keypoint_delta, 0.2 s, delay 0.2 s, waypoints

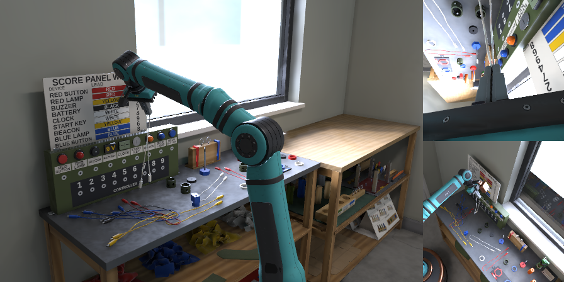R -243 300 1428, 19 82 54, -94 0 33, 1. Camera 1508, 0 28 96, 100 -1 0

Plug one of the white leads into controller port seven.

R499501501497500502505500499
